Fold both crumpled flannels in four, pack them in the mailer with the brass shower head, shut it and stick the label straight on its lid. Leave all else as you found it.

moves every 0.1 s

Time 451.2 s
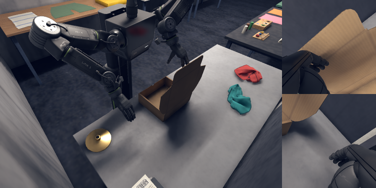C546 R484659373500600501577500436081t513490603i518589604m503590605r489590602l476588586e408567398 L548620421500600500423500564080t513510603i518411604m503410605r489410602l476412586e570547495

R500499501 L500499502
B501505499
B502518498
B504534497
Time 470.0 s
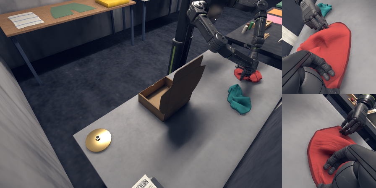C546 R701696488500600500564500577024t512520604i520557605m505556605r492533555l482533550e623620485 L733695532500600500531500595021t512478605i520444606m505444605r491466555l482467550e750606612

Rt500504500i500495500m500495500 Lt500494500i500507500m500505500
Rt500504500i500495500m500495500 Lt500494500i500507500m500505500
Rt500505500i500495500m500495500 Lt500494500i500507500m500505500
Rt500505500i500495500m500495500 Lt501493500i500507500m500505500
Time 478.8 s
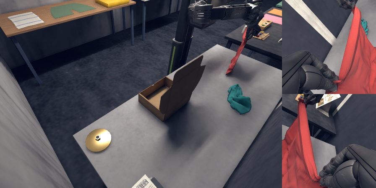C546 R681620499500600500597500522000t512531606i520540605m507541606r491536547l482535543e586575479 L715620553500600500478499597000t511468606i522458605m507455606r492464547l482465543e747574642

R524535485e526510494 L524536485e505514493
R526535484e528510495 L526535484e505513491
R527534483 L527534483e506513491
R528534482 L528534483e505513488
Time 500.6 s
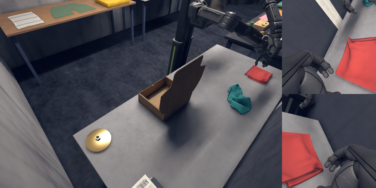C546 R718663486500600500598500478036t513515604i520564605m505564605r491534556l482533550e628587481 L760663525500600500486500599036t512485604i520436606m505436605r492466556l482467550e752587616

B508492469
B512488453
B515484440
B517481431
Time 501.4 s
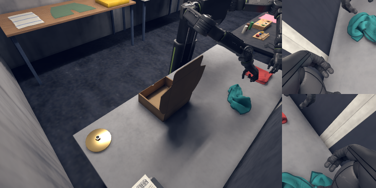C546 R673663445500600500586500448036t513515604i520564605m505564605r491534556l482533550e586587470 L726663469500600500519500598036t512485604i520436606m505436605r492466556l482467550e747587558

B511488453
B508492468
B504496485
hold
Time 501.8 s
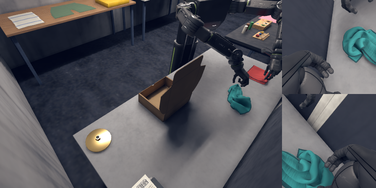C546 R657663436500600500580500440036t513515604i520564605m505564605r491534556l482533550e572587470 L711663454500600501528499596036t512485604i520436606m505436605r492466556l482467550e741587540

hold
hold
hold
hold
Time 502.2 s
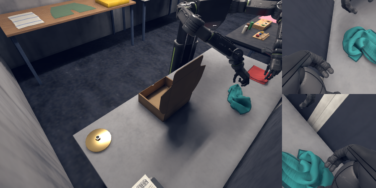C546 R657663436500600500580500440036t513515604i520564605m505564605r491534556l482533550e573587470 L712663455500600500528500596036t512485604i520436606m505436605r492466556l482467550e741587540

hold
hold
hold
R505504508500507500500t500501500i500499500m500499500 L492504496500504500500i500501500m500501500
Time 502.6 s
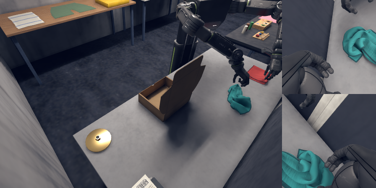C546 R657663436500600500580500440036t513515604i520564605m505564605r491534556l482533550e573587470 L712663454500600500528500596036t512485604i520436606m505436605r492466556l482467550e741587540

R511510515500514500500 L485509491500509500500m500501500
R517514521500520500500t500505500i500498500m500498500r500500499 L479514486500512500500t500499500
R520515522500523500500t500501500r501500500 L478515485500513500500
R520514523500524500500t500503500m500498500 L477515485499514500500t501495500i500503500m500502500r500500499
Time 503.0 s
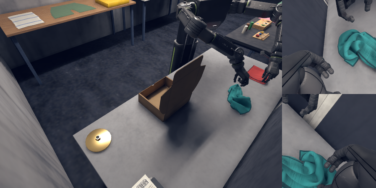C546 R661667441500600500568501427031t513518604i520562605m505562605r492534555l482533550e578590469 L707667450500600501539499592034t512484604i520437606m505437605r492466556l482467550e739591535

R520514523499524499500t500499500i500501500m500501500 L477515485499514500500t500498500i500501500r499500500
R519514523499524499500i500499500m500500501 L477515485499514500500t500496500i500503500m500502500r500500499
R519515523499523499500t500499500m500499500r499500500e535516505 L477515485500514500500t500501500i500501500m500501500r500500501
R519515523500523500500t500504500m500497500e538515507 L477515485500513500500t500501500e479523480
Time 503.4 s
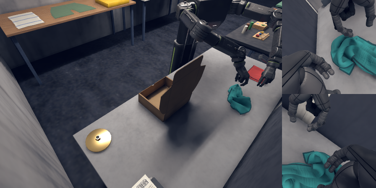C546 R668672448500600500546500411032t513517604i520561605m505562606r492534556l482533550e587596470 L700672445500600500553500585029t512481604i520440606m505439605r492466555l482467550e734599529

R519515523500523500500t500501500i500499500m500499499e539515510 L477515485500513500500t500501500e477523479
R519514523500523500500t500503500i500499500m500498500 L477514485499513500500e475521479
R519516523500523500500t500499500m499500500 L477515485499514500500
R518517522500522500500m500500501 L479517486499513500500t500499500m500501500
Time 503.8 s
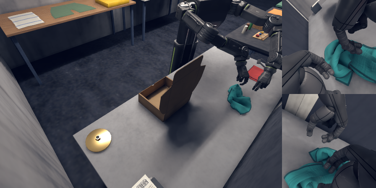C546 R674676455500600500525500403028t513520604i520560605m505560605r491534556l482533550e600601474 L694676441500600501563500577030t512482604i520440606m505439605r492466556l482467550e727606523

R516519520500520500500e533528517 L481519487499512500500
R512524516499515500500e525534517 L485524491500509500500
R508530511499511500500m500500499e514537516 L489529494500506499500
R504533506e508539515 L493532497
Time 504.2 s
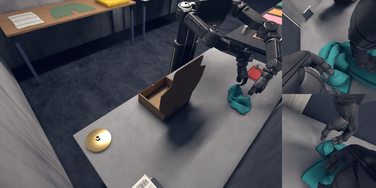C546 R679683460500600500504500400029t513519604i520560605m505560606r491534556l482533550e608610479 L688683436499600500573500569028t512481604i520440606m505440605r492466556l482467550e718613518

R501534503e503538514 L496533499
R499529502e500532512 L498528500499500500500
R498523502500500500500e500524510 L499523501
R499514501e500516507 L498513502
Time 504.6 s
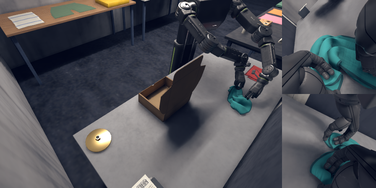C546 R680693461500600500500500400029t513519604i520560605m505560605r491534556l482533550e609621483 L687693435500600500574500567028t512481604i520440606m505440605r492466556l482467550e712620517

Re500508504 L499506502
Rm500500501
hold
Ri500501501m500501501 L499502501i501500500
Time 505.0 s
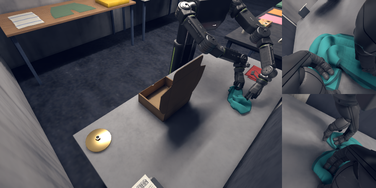C546 R680695461500600499500499400028t513519604i520559605m505559605r491534556l482533550e609623484 L687695435500600499574501568028t512481604i520441605m505441605r492466556l482467550e711621517

Lm501499501
R499502501i501501501
Rm500502502 L499501502m500498501
Rt500504500i500495500m500496501e498505501 Lt500496500i500505500m500504501
hold
R499502501t500504500i500495500m500495500 Lt500496500i500505500m500505500
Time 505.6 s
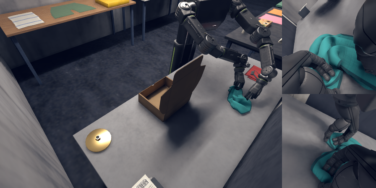C546 R680695461500600499500499400021t513522604i520555605m505555605r491534556l482533550e609623484 L687695435500600499574501568020t513478604i520445605m506445605r492466556l482467550e711621517

Rt500504500i500495500m500495500 Lt500496500i500505500m500505500
Rt500504500i500495500 L500501502t500496500i500505500m500505500
Ri500495500m500496500 Lt500496500i500505500m500504500
Rt500504500i500495500m500496500 Lt500496500i500505500m500504500
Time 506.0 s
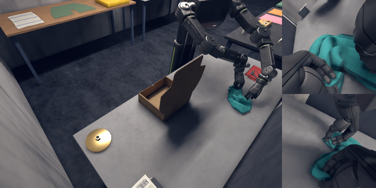C546 R680695461500600499500499400012t513525604i520550605m505551605r491534556l482533550e608624484 L687695435500600499574501568011t513474604i520450605m505450605r492466556l482467550e711621517

Rt500504500i500495500m500496501 Lt500496500i500505500m500504500
Rt500504500i500495500m500496501 Lt500496500i500505500m500504501
Rt500504500i500495500m500496501 Lt500496500i500505500m500504501
Rt500505500i500494499m500495500 Lt500496500i500505499m500504500
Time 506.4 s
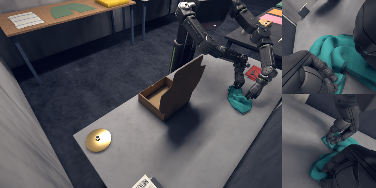C546 R680695461500600499500499400004t513528605i520544606m505545606r491534556l482533550e608624484 L687695435500600499574501568000t513469605i520457606m506456605r492466556l482467550e711621517

Rt500506500i500494499m500495500 Lt500495500i500505499m500505500
Ri500494498m500494499 Lt500495500i500504499m500505500
Rt501507498i499497499m500498499 Lt500494500m499500500
Rt501514496i497494498m500494497r500500499l500500499 Lt500494499i499501500m499503499r500500499
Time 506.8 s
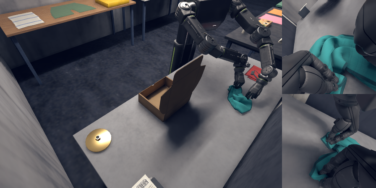C546 R680695461500600499500499400002t512528606i521542605m505543606r491534556l482533550e608623484 L687695435500600499574501568000t513468606i521460605m506457606r492466556l482467550e711621517

Rt502520493i496492497m499492496r500500497l500500498 Lt501487496i498504499m499507497r500500498l500500499
Rt502521492i497491496m499491495l501500498 Lt501482493i497507497m499511496r500500497l500500498
Rr500500498l501501498 Lt501481492i497507497m499511495
Rr500500498l501501498 Lr500500498l501500498
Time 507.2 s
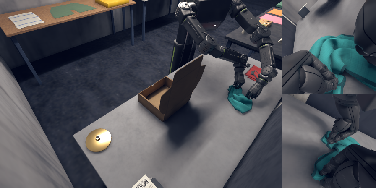C546 R680695461500600500500500400000t512529605i521541605m507543605r491534553l482534547e608624484 L687695435500600500574501568000t512465605i519461604m503459606r492466553l482467548e711621517

Rm498492496r500500498 Lr500500498l501499498
R499496501t502520493r500500498l500500498 L500495501r500500498
R499485501r500500498 L500485502r500500498l500500498
R499474501r500500498l500500498e496485492 L500473502r500500498l500500498
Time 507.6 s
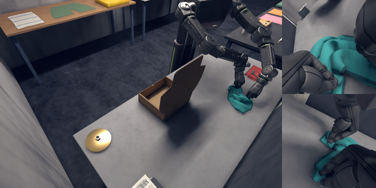C546 R680693461500600500500500400000t511530605i521541605m506543606r492534550l482534545e608623483 L687693435500600500574500568000t512465605i519462604m503460605r492466551l482467546e712621517

R498465501500499500500r500501498e497472488 L499464504r500500498
R494460504500496500500r500501498l500501498e494461484 L498459510500499500500r500500498l500500498
R489457506500491500500e487450480 L498456519500496500500r500499498l500499498
R483453509500485500500r500501499e482442479 L497453528500494500500
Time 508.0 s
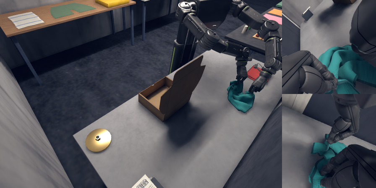C546 R678681462500600499506499400000t511530605i521541605m506543606r492535548l482535543e606612478 L687680438500600499572500569000t512465605i519462604m503459606r492466548l482466543e720612519

R478451511500481500500r500501499e475434480 L496451536501492500500
R475449513500479500500e473430485 L495449541501491500500r500499499l500499500e534448524
R473449514501478501500r500501499e468436489 L494449544501491500500e530448528
R472448514501478501500e463445493 L494448544501491501500e525449528
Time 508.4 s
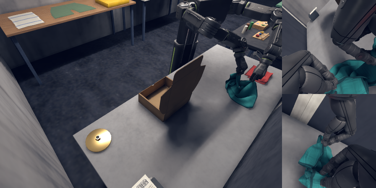C546 R671665466501600499528499404000t512530605i521541605m506543606r492536547l482535543e598591473 L686664450501600499565500576000t512465605i519462604m503460605r492465547l482465543e732595528

R473448514501478501500e457454495 L494449544501491501500r499499499
R473448513501477500500e454461498 L495449543501491501500
R473449513500477500500e452463501 L495449544501490500500
R473449514500477500500e450470503 L495449544500490500500
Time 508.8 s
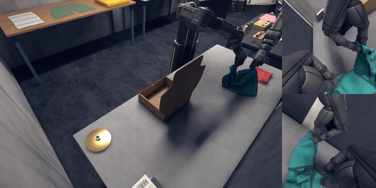C546 R663650469500600500548499412000t512530605i521541605m506543606r492536547l482535543e584577471 L685650462500600500558500581000t512465605i519462604m503460605r491464547l482465543e739580538

R473449514500477501500e450474506 L495449544500490500500
R473449514500476501500e449476509 L495450544501490500500
R474449514500476500500 L495450544501491500500
R473450514500476500500 L495450544501491500500
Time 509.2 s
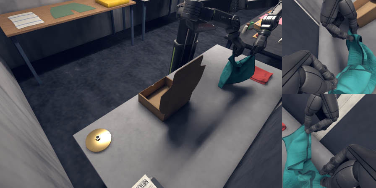C546 R654632474500600499571499430000t512530605i521541605m506543606r492536547l482535543e568569474 L683632478500600499548501588000t512465605i519462604m503460605r491464547l482465543e743572551

R473450514501476500500 L495450545501490500500
R473450514501476500500 L495450545501490500500
R473450514501476500500 L495450545501490499500
R473450514500476500500e459491520 L496451545501490499500
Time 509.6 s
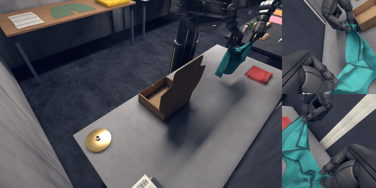C546 R645617478500600500587500451000t512530605i521541605m506543606r492536547l482535543e552564479 L681617492500600499538501593000t512465605i519461604m503460605r491464547l482465543e746567563

R473450514500475500500e462494519 L496451545501490499500
R477458512500479500500 L497459538501492500500
R485472508 L497473525
hold
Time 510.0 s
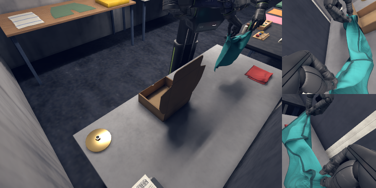C546 R639605482500600499595500469000t512530605i521541605m506543606r492536547l482535543e542562484 L680605503500600500530500595000t512464605i519461604m503460605r491464547l482465543e746564573

hold
R500499500500499500500
hold
hold
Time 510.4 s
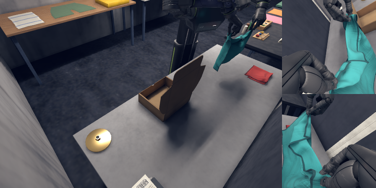C546 R639604481500600500596500471000t512530605i521541605m506543606r492536547l482535543e541562484 L680604503500600500530500595000t512464605i519461604m503460605r491464547l482465543e746564573

hold
hold
hold
hold
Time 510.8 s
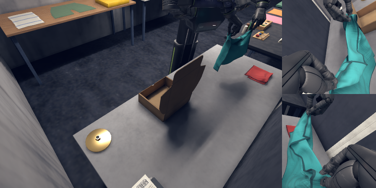C546 R639604481500600500596500471000t512530605i521541605m506543606r492536547l482535543e541562484 L680604503500600500530500595000t512464605i519461604m503460605r491464547l482465543e746564573

hold
hold
hold
hold
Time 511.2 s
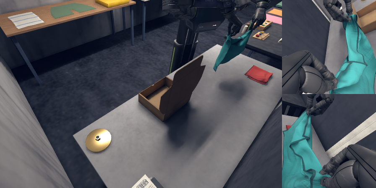C546 R639604481500600500596500471000t512530605i521541605m506543606r492536547l482535543e541562484 L680604503500600500530500595000t512464605i519461604m503460605r491464547l482465543e746564573

hold
hold
hold
hold
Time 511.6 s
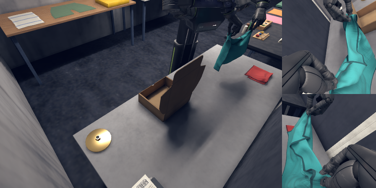C546 R639604481500600500596500471000t512530605i521541605m506543606r492536547l482535543e541562484 L680604503500600500530500595000t512464605i519461604m503460605r491464547l482465543e746564573

hold
hold
hold
hold
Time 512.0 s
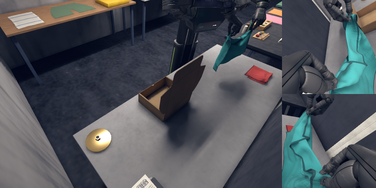C546 R639604481500600500596500471000t512530605i521541605m506543606r492536547l482535543e541562484 L680604503500600500530500595000t512464605i519461604m503460605r491464547l482465543e746564573

hold
hold
hold
hold
